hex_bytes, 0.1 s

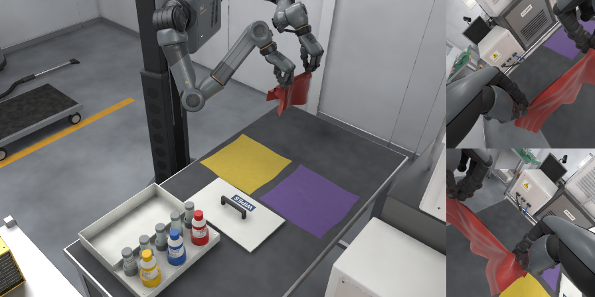R 223 797 1373, 1 100 0, 86 -1 -51, 0, tips 15 45 120, 24 51 125, 6 50 121, -14 43 56. L 336 799 1494, 0 100 -1, -63 0 78, 0, tips 15 -42 124, 24 -52 124, 6 -50 125, -14 -43 56. Base. Camera 1039, 0 63 78, 100 0 0

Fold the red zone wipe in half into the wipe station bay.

8118047F9800800800FFF8008008008008008008008008008008008007F5801803800800800FFF80080080080080080080080080080080080080080085C
